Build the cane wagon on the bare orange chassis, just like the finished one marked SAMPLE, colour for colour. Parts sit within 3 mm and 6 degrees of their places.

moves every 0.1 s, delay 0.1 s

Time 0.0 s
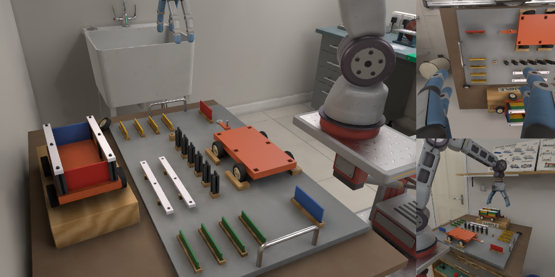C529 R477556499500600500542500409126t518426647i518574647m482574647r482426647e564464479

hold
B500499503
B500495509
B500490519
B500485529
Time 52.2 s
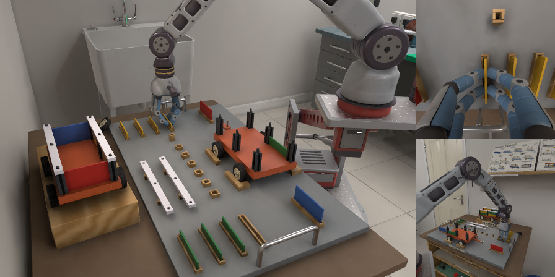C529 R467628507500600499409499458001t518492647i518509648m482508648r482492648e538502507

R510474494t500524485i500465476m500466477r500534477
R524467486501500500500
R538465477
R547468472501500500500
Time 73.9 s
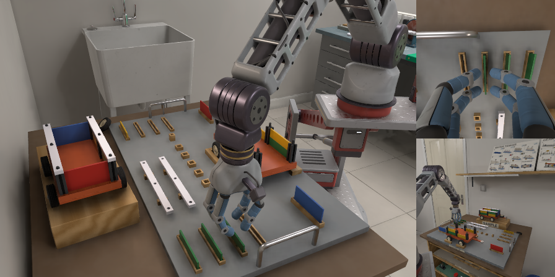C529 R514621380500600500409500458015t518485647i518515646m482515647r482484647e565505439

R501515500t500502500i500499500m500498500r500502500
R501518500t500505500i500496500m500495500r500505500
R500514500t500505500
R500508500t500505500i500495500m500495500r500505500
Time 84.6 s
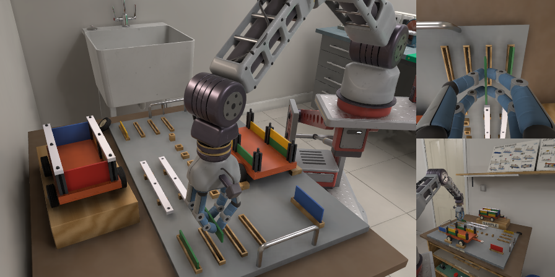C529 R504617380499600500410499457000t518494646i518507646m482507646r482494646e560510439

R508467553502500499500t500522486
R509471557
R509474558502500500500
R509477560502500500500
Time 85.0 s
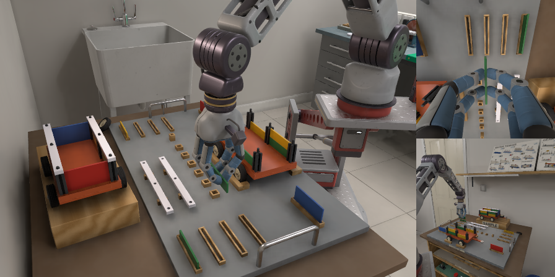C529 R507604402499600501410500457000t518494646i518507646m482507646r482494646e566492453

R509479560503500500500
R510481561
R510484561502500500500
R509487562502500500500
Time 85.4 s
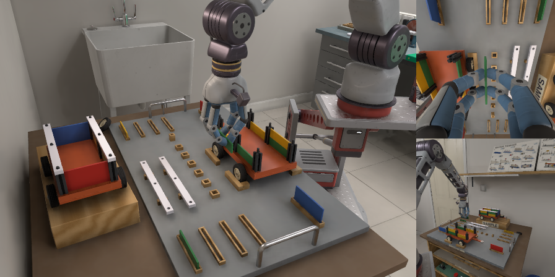C529 R510596426499600503410500457000t518494646i518507646m482507646r482494646e572479467

R509493561503500500500
R509499560
R508508549502500500500
R506515534
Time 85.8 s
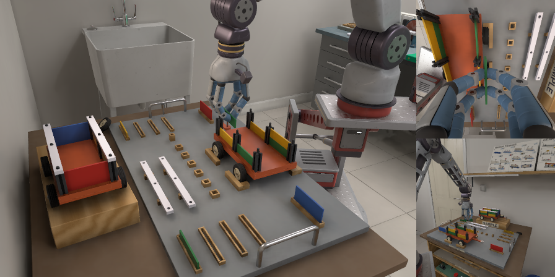C529 R514594451498600505410501457000t518494645i518507646m482507646r482494646e578471480

R503516516
R501509506
R500502501
hold
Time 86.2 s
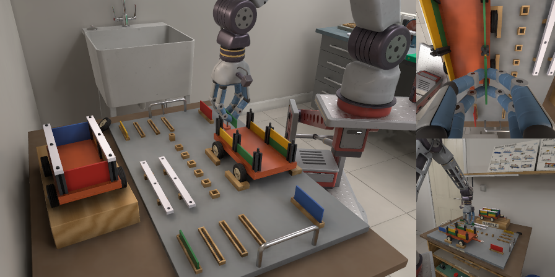C529 R515598457498600506410501457000t518494645i518507646m482507646r482494646e577471483

hold
R500505500499499502500
R501509500499499504500
R501510500
R501509499499500501500
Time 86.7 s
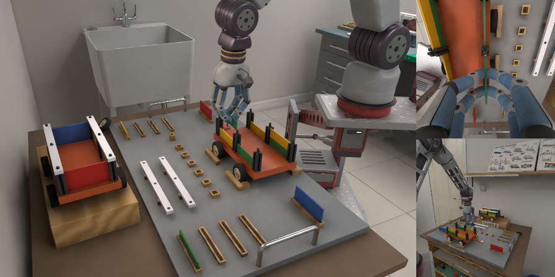C529 R515600457496600505410498456000t518494645i518507646m482507646r482494646e577471483

R501509499
R501508499
R500505499
hold
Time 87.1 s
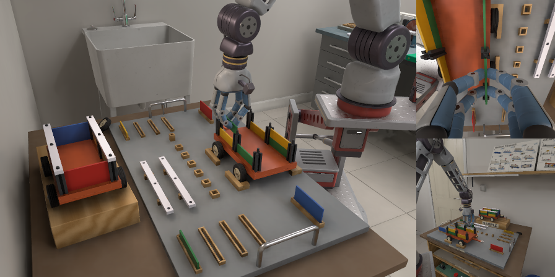C529 R515604457495600504410497457000t518494645i518507646m482507646r482494646e576472482

hold
R500500500
hold
R500503500499500498500
R499509501497500494500
R498512502496500493500t500512494i500482490m500482490r500519490
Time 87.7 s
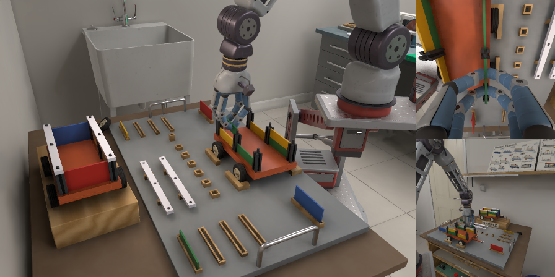C529 R515604457496600504410498456000t518494645i518507646m482507646r482494646e575472482

R499512501t500499500i500499500m500499500r500501500
R500508500i500501500m500501500r500499500
hold
Rt500500499m500500499r500500499
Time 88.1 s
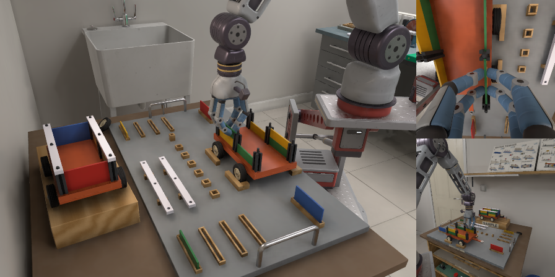C529 R515609457502600501410502456001t518492646i518509647m482509647r482492647e570475482

R500501500i500501499m500500499r500500499
Rt500495500i500505500m500505500r500496500
Rt500492501i500507500m500507500r500492500
Rm500507500
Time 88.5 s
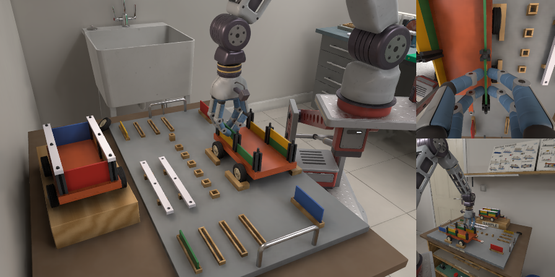C529 R515609457502600501410502456004t518490645i518510646m482510646r482490646e570475482

Rt500497500i500503500m500503500r500496500
R500495500
R500486500t500501500
R492477504
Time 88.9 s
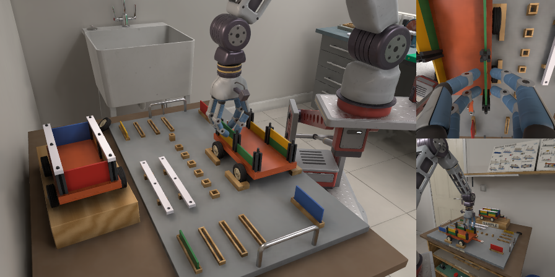C529 R515609457502600501410502457016t518484646i518516646m482516646r482484647e570475482

R479472510
R463476517
R451487523
R443499527
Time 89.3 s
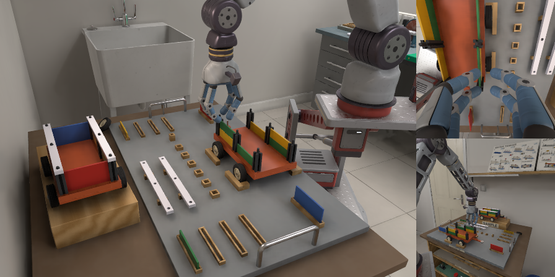C529 R507599460502600500410502457015t518485646i518516646m482516646r482484647e572473486

R441507528
R441511527499500501500
R442515527
R442517527
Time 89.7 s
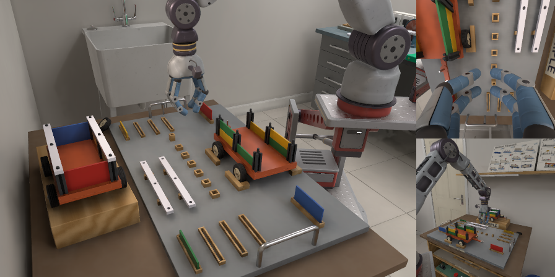C529 R484600471502600500410502457015t518485646i518516646m482516646r482484647e557483489

R443519526
R444520526500501502500
R444522526
R445524526
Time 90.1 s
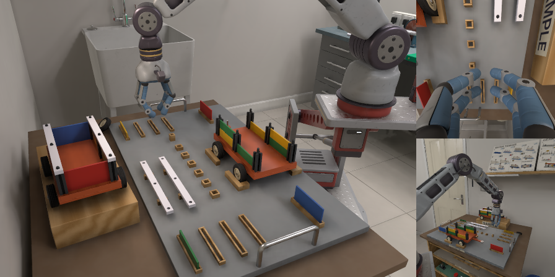C529 R461607481502600499410501457015t518485646i518516646m482516646r482484647e541498494

R447526525
R456524521
R467522515
R480514508
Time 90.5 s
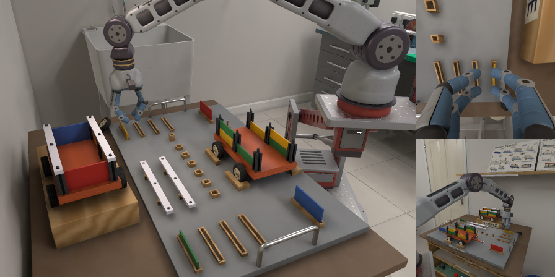C529 R440617490501600499410501457015t518485646i518516646m482516646r482484647e527521498

R491508504
hold
hold
hold
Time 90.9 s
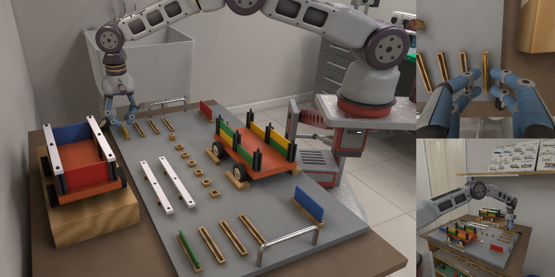C529 R434621492501600499410500457015t518485646i518516646m482516646r482484647e524529499

R500507499
R501515499t500501500i500499500m500499500r500502500
R501518499t500505500i500496500m500496500r500505500
R500514500
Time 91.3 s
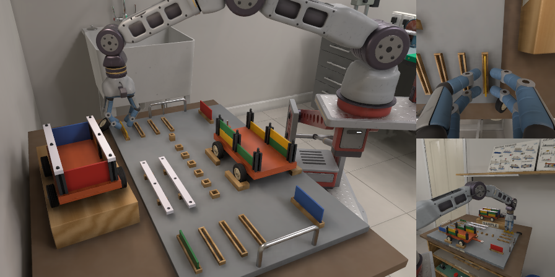C529 R434624492500600499410500457015t518485646i518516646m482516646r482484647e523530499

R500508500t500505500i500496500m500496500r500505500
Rt500505500i500495500m500495500r500505500
Rt500504500r500505500
Rt500505500i500495500m500495500r500505500
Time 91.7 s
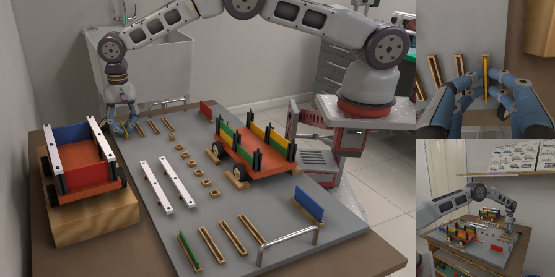C529 R435628492500600499410500457004t518491646i518511646m482511646r482490647e523532499

Rt500499500i500500499m500498500r500502500
R500494500t500510495i500485493m500486493r500514493
R501485499t500519489i500473484m500473484r500527484
R508473494t500525485i500465478m500466477r500535476
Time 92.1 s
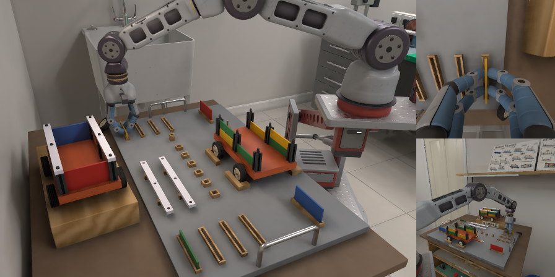C529 R435627492500600499410500457001t518493647i518509646m482509647r482492647e523531499

R521464485501500501500i500467478r500533477
R535462476i500467479
R545466469501500500500r500532478
R551473466501500499500
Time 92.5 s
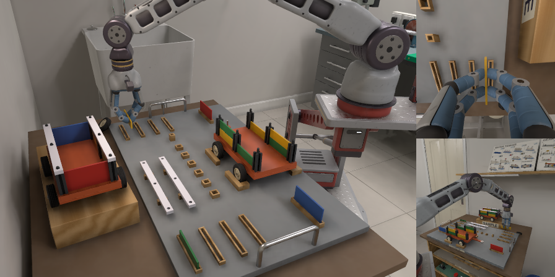C529 R442614487499600500410499457000t518494646i518508646m482507645r482494646e530515496

R554477464501500500500
R554481464501500500500
R555484464502500500500
R555486463
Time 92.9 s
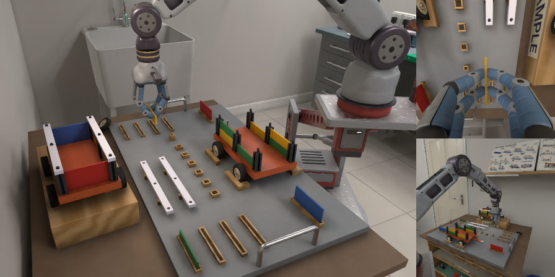C529 R463605474498600501410499457000t518494646i518508646m482507645r482494646e545495490

R556488462
R555490463501500499500
R556491463
R556492462501500500500
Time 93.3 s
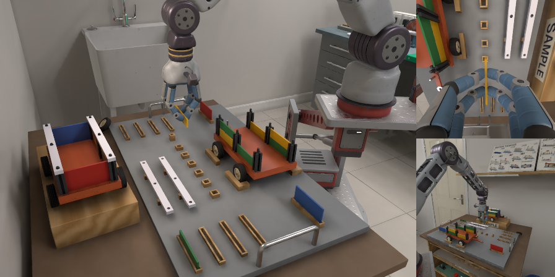C529 R486600459498600503410500457000t518494646i518508646m482507645r482494646e560482483

R556494462501500500500
R556496463
R555498464501500500500
R548500468
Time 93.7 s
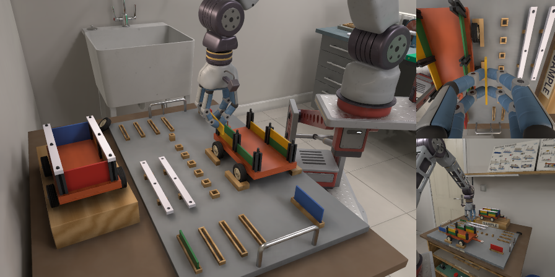C529 R509597445497600505410500457000t518494646i518508646m482507645r482494646e574474477

R537504475
R522504486500500499500
R510503494
hold
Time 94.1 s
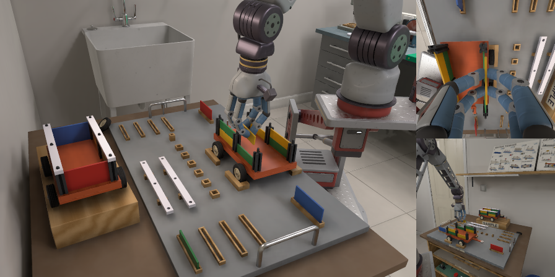C529 R525598435497600506410500457000t518494646i518508646m482507645r482494646e582471473

hold
hold
R500505500
R500510500499500499500
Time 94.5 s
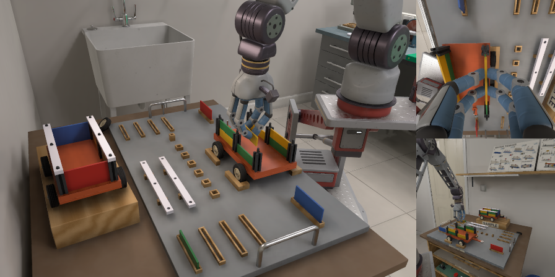C529 R525598435498600506410500457000t518494646i518508646m482507645r482494646e582472473

R501512499
R501509498499500500500
R501508498499500500500
R500508499
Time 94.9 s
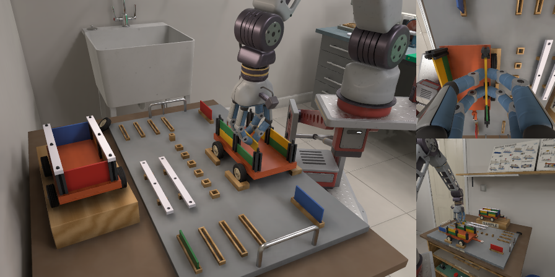C529 R526603434498600505410501457000t518494646i518508646m482507645r482494646e580473472

R500506500499500500500
hold
hold
hold
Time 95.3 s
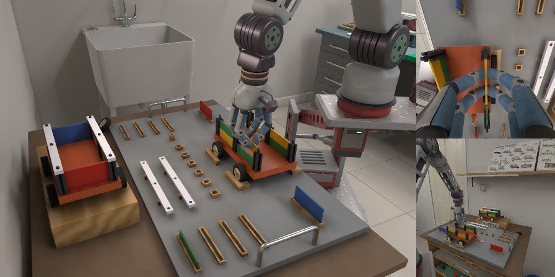C529 R526604434498600504410500457000t518494646i518508646m482507645r482494646e579474471

R500505502497500499500
R499510503494500498500t500518490i500474486m500474486r500525485
R498512503495500498500t500506497i500491496m500491496r500509496
R499510501t500499500i500500501m500500501r500500501
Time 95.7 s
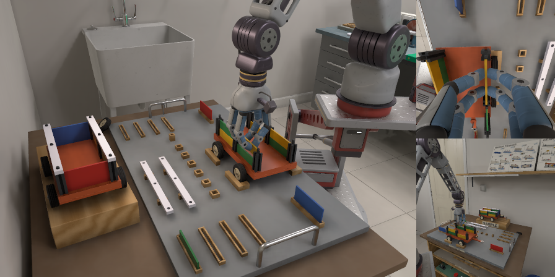C529 R526607435500600499410500457000t518494646i518508646m482508646r482494646e577474472

R500506500i500501500m500501500r500499500
hold
Rt500500499i500501499m500500499r500500499
Rt500498499i500502499m500502499r500498499
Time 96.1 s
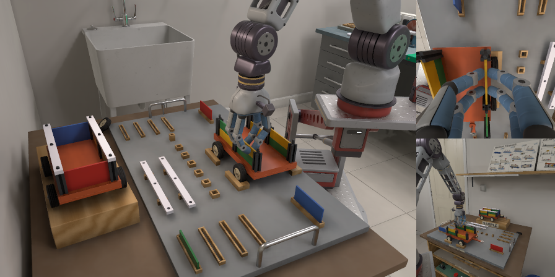C529 R525609435500600498410500457002t518492646i518510646m482510646r482492646e576475472

Rt500493500i500506500m500506500r500493500
Rt500492500i500507500m500508500r500492500
R500496500t500495501i500504501m500505501r500494501
R500487499m500501501
